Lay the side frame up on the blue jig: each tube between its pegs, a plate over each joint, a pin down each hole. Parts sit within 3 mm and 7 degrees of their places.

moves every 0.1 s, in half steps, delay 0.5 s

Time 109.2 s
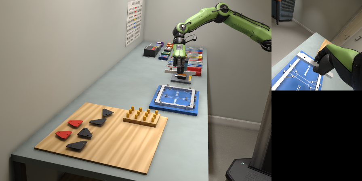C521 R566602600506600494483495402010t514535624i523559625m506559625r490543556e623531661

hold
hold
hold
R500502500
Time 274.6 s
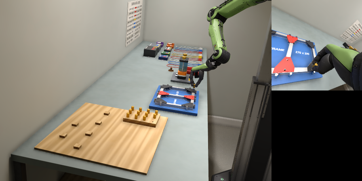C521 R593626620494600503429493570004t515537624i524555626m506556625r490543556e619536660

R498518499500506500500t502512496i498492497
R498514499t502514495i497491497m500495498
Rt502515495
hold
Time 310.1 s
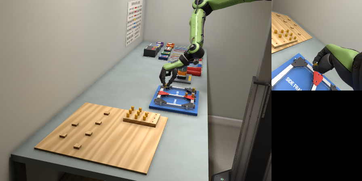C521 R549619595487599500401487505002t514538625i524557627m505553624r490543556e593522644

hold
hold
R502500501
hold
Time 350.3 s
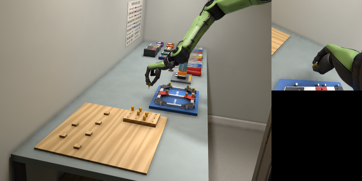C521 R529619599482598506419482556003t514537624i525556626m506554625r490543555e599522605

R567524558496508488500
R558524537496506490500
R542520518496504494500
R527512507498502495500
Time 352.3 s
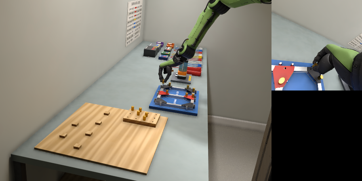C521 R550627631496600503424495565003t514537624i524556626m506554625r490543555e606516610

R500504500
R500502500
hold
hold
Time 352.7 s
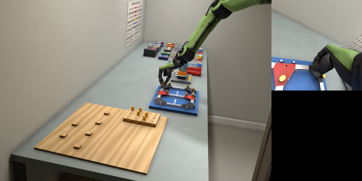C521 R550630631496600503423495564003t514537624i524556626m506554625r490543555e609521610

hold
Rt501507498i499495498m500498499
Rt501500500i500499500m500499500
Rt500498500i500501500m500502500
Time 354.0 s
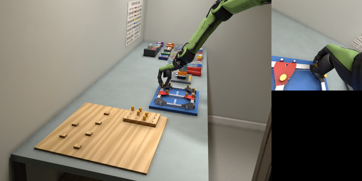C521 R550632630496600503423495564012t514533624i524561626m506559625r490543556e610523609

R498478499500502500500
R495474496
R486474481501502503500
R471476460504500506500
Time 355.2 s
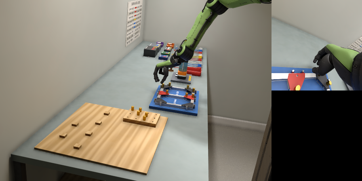C521 R542624619489599506424488564015t515531624i524562625m506562625r490541566e603516608

R450500406500508500500
R450500408497508497500
R447498409496510494500
R445498408495510491500
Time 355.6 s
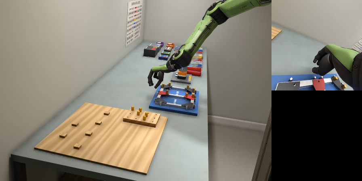C521 R532624599482598509426481565015t515531624i524562625m506562625r490541566e604529604

R445498408494510489500
R447500409491510485500
R456504419491510485500
R468512437490508487500
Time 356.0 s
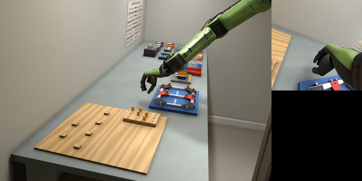C521 R522624579483598510430481568015t515531624i524562625m506562625r490541566e602544592

R482516460492504492500
R492514477493502495500
R498508490
hold
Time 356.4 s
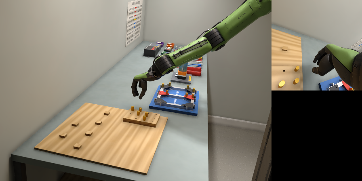C521 R511624560492600506434490574015t515531624i524562625m506562625r490541566e594555571

hold
hold
hold
hold
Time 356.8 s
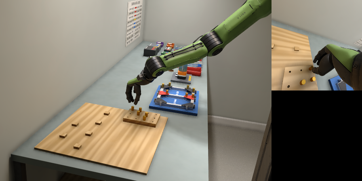C521 R506627550500600501436499577015t515531624i524562625m506562625r490541566e589556558

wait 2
R500510500500492500500
R502520501500484500500
R502526501501482498500
R502524501500482500500
R500516500500486500500
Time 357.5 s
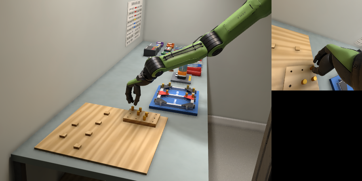C521 R506628550500600500436500577015t515531624i524562625m506562625r490541566e588556558

R500510500500492500500
hold
hold
R500500500
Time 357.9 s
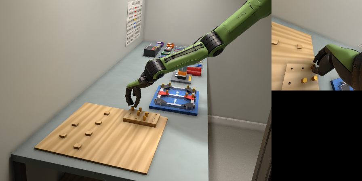C521 R506631550500600500430500571015t515531624i524562625m506562625r490541566e589557558

hold
Rt500504500i500496500m500496500
Rt500505500i500495500
Rt500505500i500495500m500495500
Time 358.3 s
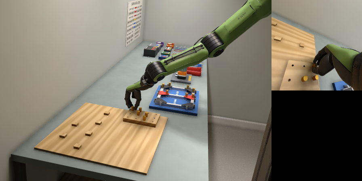C521 R506634550500600500425500567015t515531624i524562625m506562625r490541566e590557558

Rt500505500i500495500m500495500
Rt500500499i499499500m500495500
R500494500500504500500t500502499i499498499m500499500
R500488500500508500500t501508498i499496499m500499499
R500482500500512500500t501514496i499494498m500497498r500500497
R501480498500514500500
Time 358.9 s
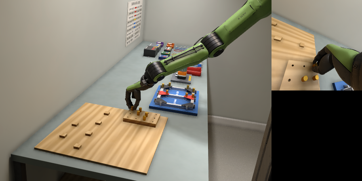C521 R506634550500600500425500567008t515535625i524558626m506558625r490541566e590557558

R501474498500520500500i498493497m500495497r500500497
R504468500500524500500r500500497
R520454504505522504500
R543448507508514506500i499492498r500500497
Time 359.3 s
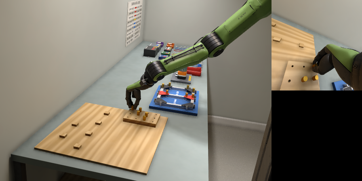C521 R506633550500600500427500569006t515535625i524557626m506555626r490541566e590557558

R574460516510508506500t502512496m499494497r500501497
R595478522508506508500t502514495i498491497
R608494528507506505500r500501498
R607500529505506504500r500501498
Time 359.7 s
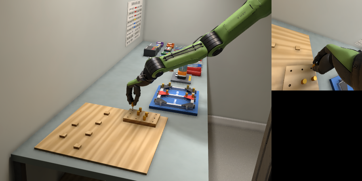C521 R507627550500600500437500578004t515537624i524557626m507555625r490541562e588556558

R607504529503506503500
R608504532502506501500
R609502535502506501500
R606500536
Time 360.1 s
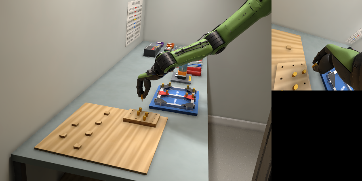C521 R520619553495600506444492582003t515538624i525556626m506554624r490541558e596556571

R606498536500506500500
R606498538499506497500
R602504540497508497500
R595514542496508494500
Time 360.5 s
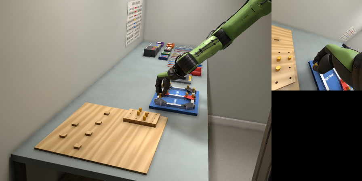C521 R542619560492599509448488584003t515538624i524556626m506554624r490542556e608553586

R574526535494506493500i497490496m500495498r500501499
R548534524494506493500
R526530515
R512520507499502497500
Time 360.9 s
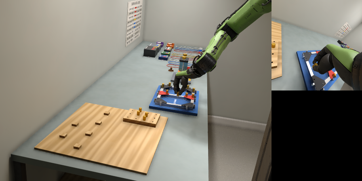C521 R564618567492599509451488586003t515538624i524556626m506554624r490542556e618546598

R506508502499500497500
hold
hold
R500500500
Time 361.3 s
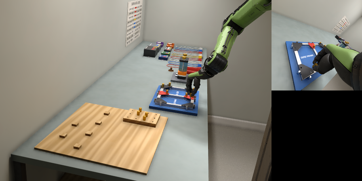C521 R579623575496600506455493589003t515538624i524556626m506554624r490543556e626540604

hold
hold
hold
R501504498499506502500
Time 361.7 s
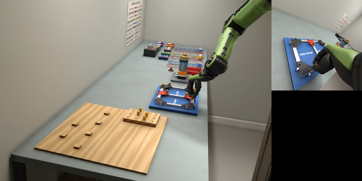C521 R581625576498600505455495589003t515538624i524557626m506554624r490543555e628541604

R502506496498512504500
R502508494498514504500
R502508494498514504500
R502512496498512504500
R501514498499510502500
R501516498500510500500
R501516498500510500500
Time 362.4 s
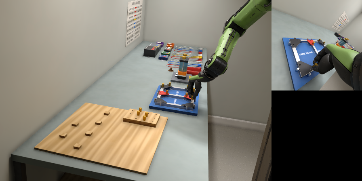C521 R581626576497600505459495591003t515538624i524557626m506554624r490543555e628542604

R500514500500508500500
R500510500
hold
hold
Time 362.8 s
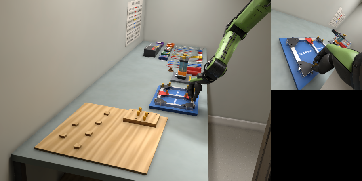C521 R581628575495600504467495594003t515538624i524557626m506554624r490543555e630546601

hold
Rt501507498i499494498m500498499
Rt499500500i500499500m500499500
Rt500499500i500502500m500502500
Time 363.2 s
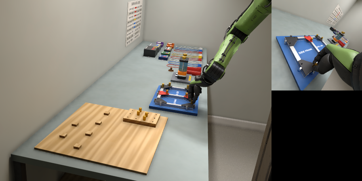C521 R582631575495600504473495596003t515538624i524557626m506554624r490543555e631549599

Rt500498500i499503500m500503500
Rt500497500i500504500m500504500
Rt500497500i500503500m500504500
Ri500503500r500499501
Rt501499500i500501499m500502500r500498505
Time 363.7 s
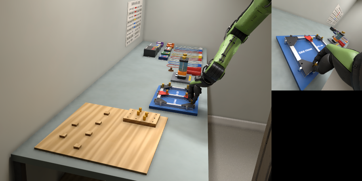C521 R581632575495600504473495596004t514537624i524557626m506554625r490543555e631549599

Rt501499500m500502500r500497506
Rm501502501r500498506
R500496500r500499505
R500488500500494500500r500500504
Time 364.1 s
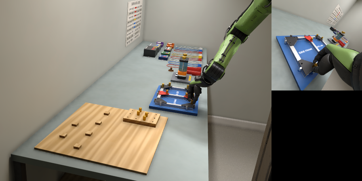C521 R581632575495600504473495596011t514533624i524561626m506559625r490543555e631549599

R498480499500490500500r500500503
R496474498500488500500
R481472488502488501500
R459474474504488502500
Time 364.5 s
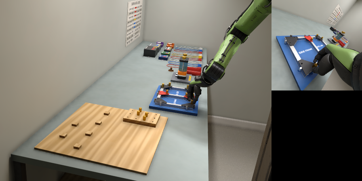C521 R581632575495600504473495596014t515532624i524562625m506561625r490540561e631549599

R432482461504488502500
R413492455502488501500
R402500455503488499500
R399502456501488498500
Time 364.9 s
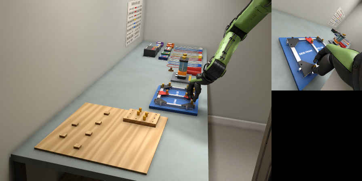C521 R581628575495600504467495594015t515532624i524562625m507562625r490540566e629546601

R398500458501488498500
R398498460499488497500
R398498460499486497500
R399496462497486497500
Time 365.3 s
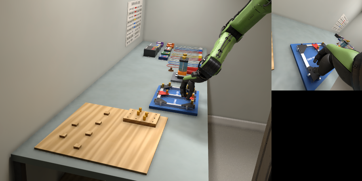C521 R569624568494600506459492591015t515532624i524562625m507562625r490540566e622549597

R399496462496488498500
R396498463495488496500
R409504469495488496500
R433510479494490498500
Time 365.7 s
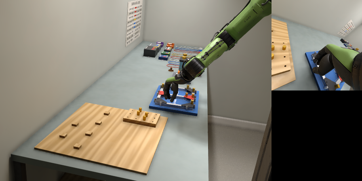C521 R547625559495600506451493587015t515532624i524562625m507562626r490540566e612556585

R459514489496494498500
R480512496496496498500
R492508499
hold
